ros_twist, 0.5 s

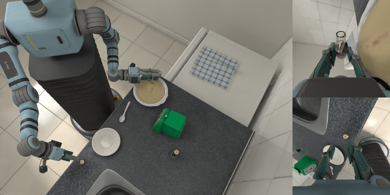R 550 -2 115, 11 39 -91, -44 -81 -40, 36. L 189 469 114, 15 99 -9, 16 -11 -98, 32. Camera 757 306 1106, -41 8 -91, 18 98 1

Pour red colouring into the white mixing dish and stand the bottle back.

right_twist: {linear: {x: 0.000, y: 0.000, z: 0.000}, angular: {x: 0.00, y: 0.00, z: 0.00}}
right_gripper: {position: 0.036}
left_twist: {linear: {x: 0.002, y: 0.000, z: 0.003}, angular: {x: -0.16, y: -0.20, z: 0.00}}
left_gripper: {position: 0.000}
